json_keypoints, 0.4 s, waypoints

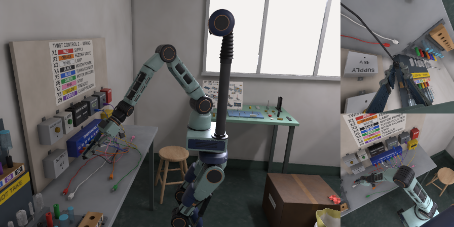R 553 395 194, 50 59 -64, -76 65 1, 15. Base. Camera 44 1430 744, 11 -95 -30, -99 -12 2
{"arm": {"points": [492.8, 324.6, 270.9, 565.9, 383.6, 194.2, 539.6, 406.3, 194.4]}, "base": [0.0, 0.0, 0.000]}

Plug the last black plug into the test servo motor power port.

{"arm": {"points": [472.7, 272.3, 327.6, 554.8, 316.0, 251.1, 543.6, 332.5, 251.1]}}
